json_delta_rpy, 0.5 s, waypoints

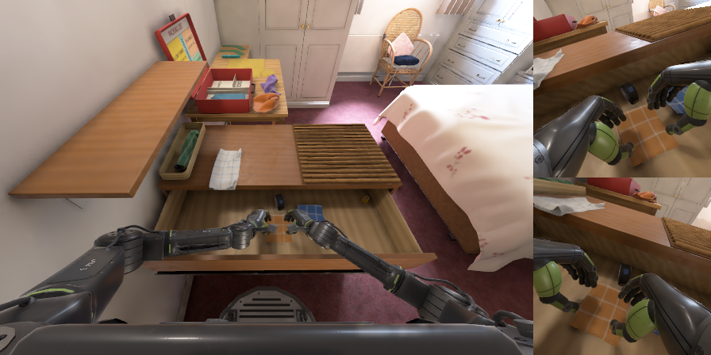R 427 -90 597, 4 40 -92, 100 1 4, 40, tips 15 19 124, 21 75 125, 4 75 125, -13 75 121, -28 77 110. L 427 -7 595, 4 -40 -92, -100 -1 -4, 40, tips 15 -19 124, 21 -75 125, 4 -75 125, -13 -75 122, -27 -77 109. Base. Head 0 50. Camera 98 0 1307, 64 0 -77, 0 -100 0

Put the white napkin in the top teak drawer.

{"right": {"position": {"x": 7.1, "y": 5.2, "z": 58.8}, "rotation": {"roll": -0.1, "pitch": -12.0, "yaw": 0.0}, "grip": 0.47, "thumb": {"thumb_x": -0.2, "thumb_y": -4.1, "thumb_z": 0.5}, "index": {"index_x": 0.0, "index_y": 3.5, "index_z": 0.0}, "middle": {"middle_x": 0.0, "middle_y": 3.7, "middle_z": 0.0}, "ring": {"ring_x": 0.0, "ring_y": 3.2, "ring_z": 0.0}, "little": {"little_x": 0.5, "little_y": 3.4, "little_z": -0.5}}, "left": {"position": {"x": 7.5, "y": 4.2, "z": 58.8}, "rotation": {"roll": 0.2, "pitch": -12.0, "yaw": 0.0}, "grip": 0.47, "thumb": {"thumb_x": 0.0, "thumb_y": 4.0, "thumb_z": 0.8}, "index": {"index_x": 0.0, "index_y": -2.7, "index_z": 0.0}, "middle": {"middle_x": 0.0, "middle_y": -3.5, "middle_z": 0.1}, "ring": {"ring_x": 0.0, "ring_y": -2.8, "ring_z": 0.0}, "little": {"little_x": 0.0, "little_y": -3.2, "little_z": 0.0}}, "head": {"pan": -0.1, "tilt": 0.0}}
